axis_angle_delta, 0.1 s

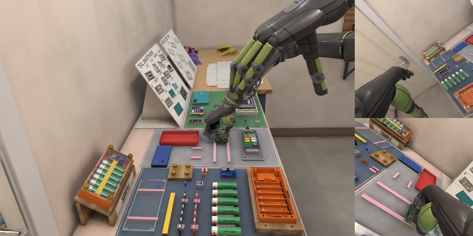R 514 -208 855, -6 9 -99, 100 2 -5, 0, tips 17 36 106, 19 56 108, 6 44 68, -10 41 61, -21 40 55. L 419 274 1214, 0 0 -100, -100 0 0, 96, tips 15 12 123, 21 -106 124, 4 -106 125, -13 -107 122, -28 -104 102. Base. Camera 507 700 1368, 14 -90 -42, -99 -12 -7

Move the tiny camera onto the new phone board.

right position: -0.4 0.1 0.4; rotation: -0.95 -0.31 0.02 0.2; thumb: 0.0 0.1 -0.1; index: 0.1 -0.1 -0.1; middle: 0.0 0.0 0.0; ring: 0.0 0.0 0.0; little: 0.1 -0.1 0.1
left position: 0.0 0.0 0.0
base: 0.0 0.0 0.0
